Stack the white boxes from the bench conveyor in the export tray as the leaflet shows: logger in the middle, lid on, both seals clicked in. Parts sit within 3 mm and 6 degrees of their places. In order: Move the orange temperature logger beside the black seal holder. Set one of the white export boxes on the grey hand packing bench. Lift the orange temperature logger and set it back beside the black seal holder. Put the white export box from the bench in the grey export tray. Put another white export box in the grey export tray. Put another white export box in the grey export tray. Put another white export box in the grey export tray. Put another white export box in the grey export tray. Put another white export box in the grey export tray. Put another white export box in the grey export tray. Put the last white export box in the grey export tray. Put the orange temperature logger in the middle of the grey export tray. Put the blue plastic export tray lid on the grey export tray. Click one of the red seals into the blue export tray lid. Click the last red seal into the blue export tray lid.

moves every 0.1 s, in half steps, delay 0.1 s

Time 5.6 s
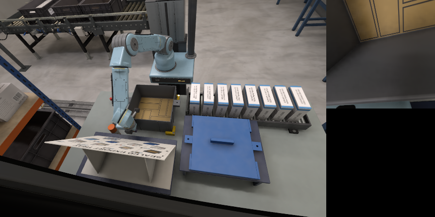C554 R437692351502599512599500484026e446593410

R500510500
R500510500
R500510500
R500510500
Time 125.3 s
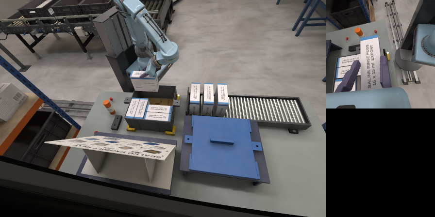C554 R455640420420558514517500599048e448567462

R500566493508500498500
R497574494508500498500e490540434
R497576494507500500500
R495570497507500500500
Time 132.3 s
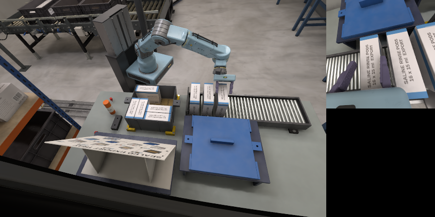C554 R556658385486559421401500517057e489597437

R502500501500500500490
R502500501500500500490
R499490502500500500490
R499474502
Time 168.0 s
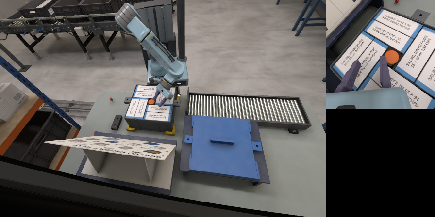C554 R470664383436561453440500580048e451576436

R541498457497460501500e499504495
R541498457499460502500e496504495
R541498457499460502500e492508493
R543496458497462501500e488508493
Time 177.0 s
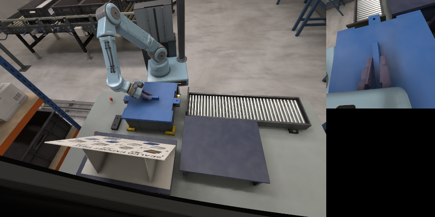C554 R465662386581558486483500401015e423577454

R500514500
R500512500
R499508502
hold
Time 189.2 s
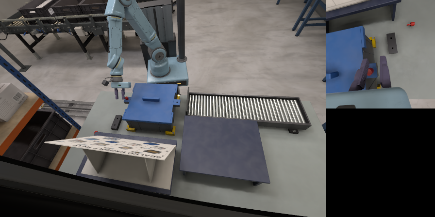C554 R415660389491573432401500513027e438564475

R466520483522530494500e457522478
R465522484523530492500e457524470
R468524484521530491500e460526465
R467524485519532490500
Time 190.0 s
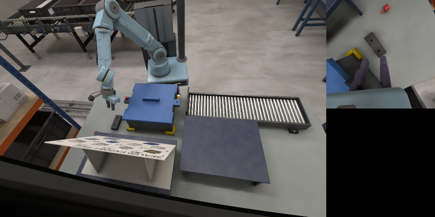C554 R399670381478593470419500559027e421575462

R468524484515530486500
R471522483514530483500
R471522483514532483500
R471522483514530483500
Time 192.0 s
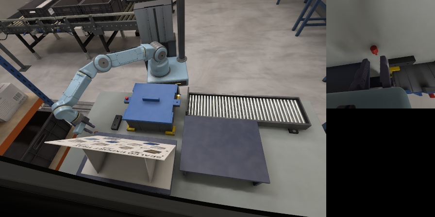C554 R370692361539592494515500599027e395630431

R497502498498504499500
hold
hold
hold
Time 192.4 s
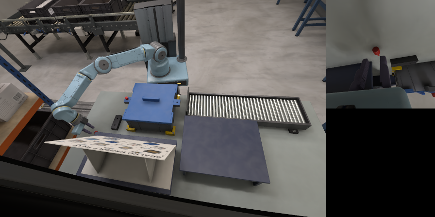C554 R369692361540591492518501598027e394631431

R501512503
R501524503
R504532500
R508530498
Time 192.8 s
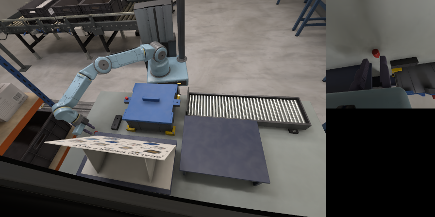C554 R369695361540591492518501598027e394632431

R506524497
R504516498
hold
hold
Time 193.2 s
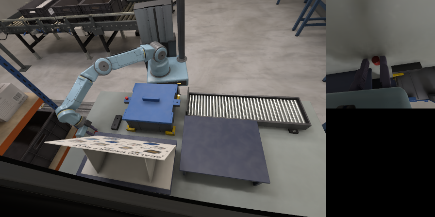C554 R370700360540591492518501598027e393634431

hold
R500500500500500500473
hold
hold
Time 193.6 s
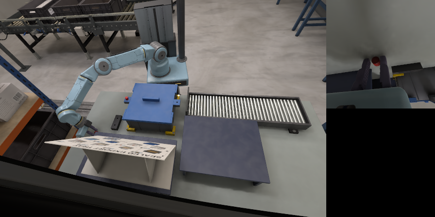C554 R370700360540591492518501598019e393634431

hold
hold
hold
R500492500
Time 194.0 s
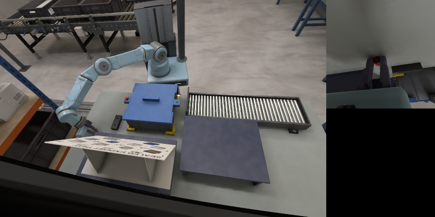C554 R371700360540591492518501598016e393634431

R500476500
R506456501502498501500
R517442503501496505500
R537438508502490513500
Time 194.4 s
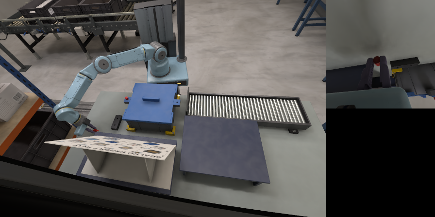C554 R371694361539592493517500599015e394631431

R556442514502484520500e528402528
R571444518504480525500e539396529
R577444519502480529500
R582442518501478531500
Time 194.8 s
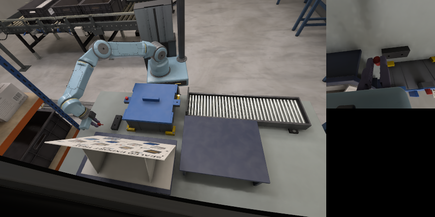C554 R384681364524597499505500600015e400611436

R582442518501478531500
R581442517499478530500
R581442517497478529500
R583444516496478530500
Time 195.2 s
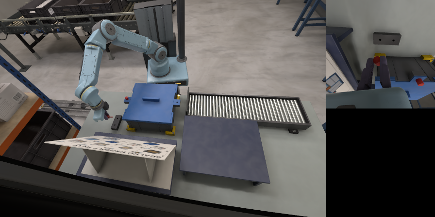C554 R402668368501600500488500599015e416590441

R582452515495478529500
R583462516493478528500
R582476515493478528500
R584484514492476530500
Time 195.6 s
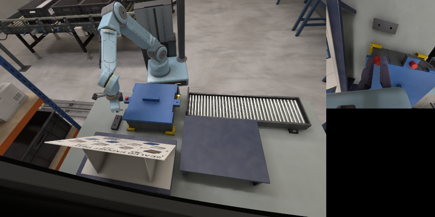C554 R421659371480598493471500596015e433575447

R583490513490478529500
R584488514488478528500
R585488512487478527500
R584488514487478527500e555482520
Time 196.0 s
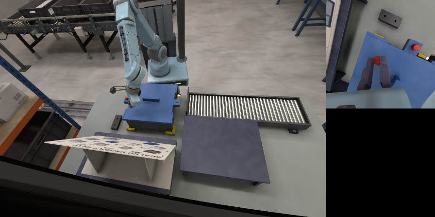C554 R439656374461590481456500590015e449567452

R585488512485478526500
R584488511485478526500
R584488511483478525500
R586488511482476524500
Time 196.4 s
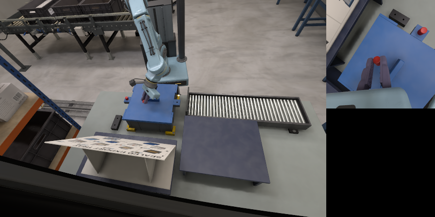C554 R458654377449578463441500581015e461564456

R586492511482478524500
R586500511480478523500
R588514512478478522500
R582520510480480518500
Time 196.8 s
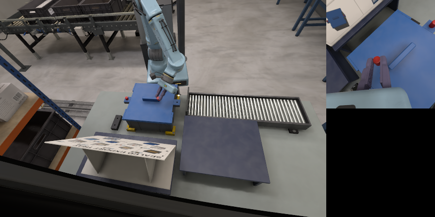C554 R475652379445564446430500571015e471563456

R572524507483480518500e534522453
R556520507485484514500e530522457
R543516506488488509500
R536512505492492507500
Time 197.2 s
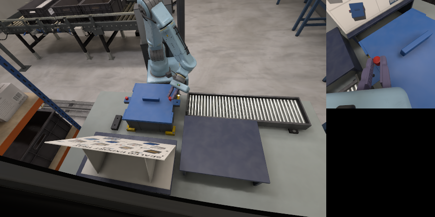C554 R492657382447547430420500560015e478568447

R526510503494494506500
R517506503495496504500
R509504501496498502500
R507502500
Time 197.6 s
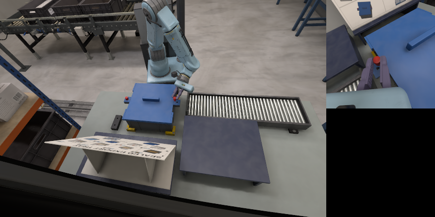C554 R497659382448542425418499557015e483570443

hold
hold
hold
R500502500498500499500
R503504502496500500500
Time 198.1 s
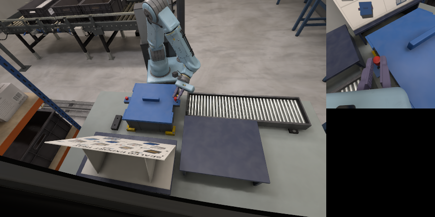C554 R498659382448541425418499557015e484571442

R508504502496500500500
R510506503497498498500
R508508502497500498500
R503510502
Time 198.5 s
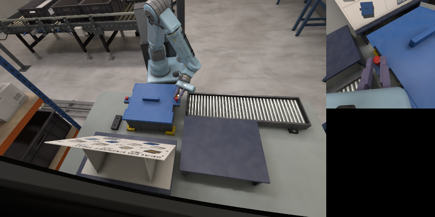C554 R499660383449539424417502556015e485572441

R500510500
R498510499
R500512500
R500512500
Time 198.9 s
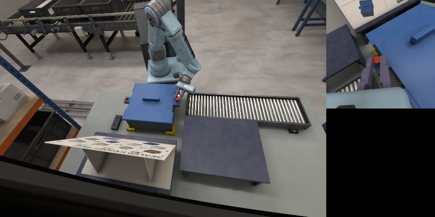C554 R499663383449539424418502557015e486573439

R500512500
R500512500
R500512500
R500510500
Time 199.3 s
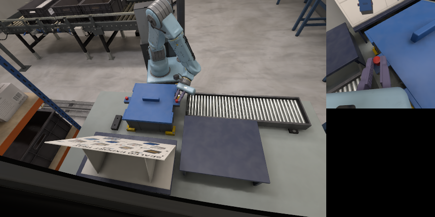C554 R499665383449539424418502557015e488575437

R500512500
R500518500
R498500499
hold
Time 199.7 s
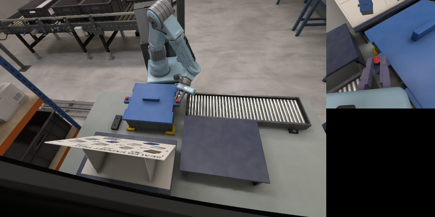C554 R499666383448537423418503557015e489576436

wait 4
R500498500
hold
hold
R500500500
hold
hold
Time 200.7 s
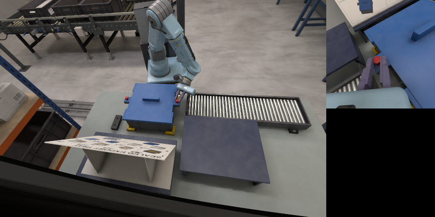C554 R499666383449539424418503557015e488575436

hold
R500500500500500500525
hold
hold
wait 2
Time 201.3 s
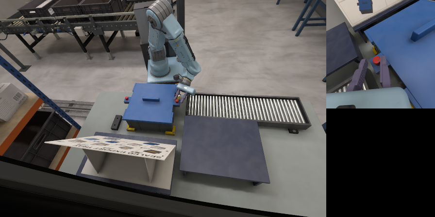C554 R499666383448539424418503557037e488575436

hold
R500494500
R497482501
R499468506
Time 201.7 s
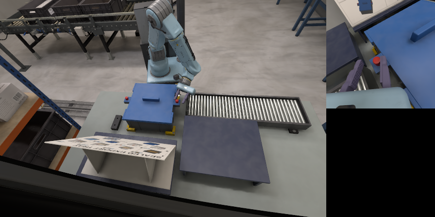C554 R499665383449539424418502557041e488575437

R507456516
R517450526
R526450538
R529454542
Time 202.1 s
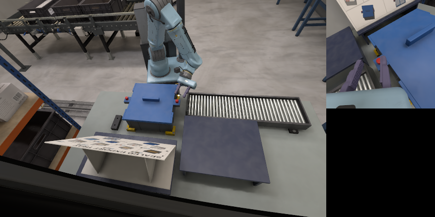C554 R501655387449539423418503556041e486569446

R526462536
R520472525
R513482517
R507490511
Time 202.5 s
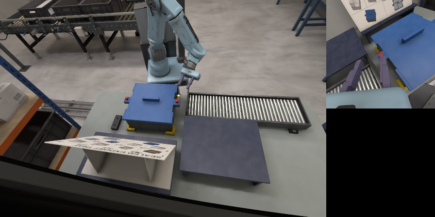C554 R506648394449539424418503557041e486565456

R502496504
hold
hold
R500500500
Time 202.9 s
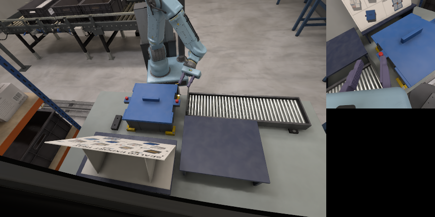C554 R507647396449539424418503557041e487564458

hold
hold
hold
hold
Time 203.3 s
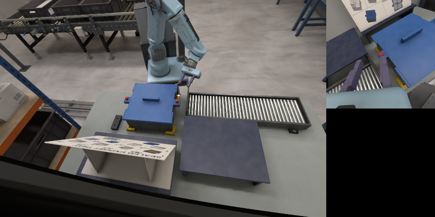C554 R507647396449539424418503557041e487564458

hold
hold
hold
hold
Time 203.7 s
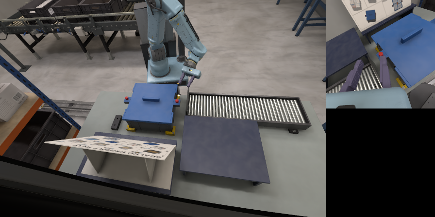C554 R507647396449539424418503557041e487564458

done
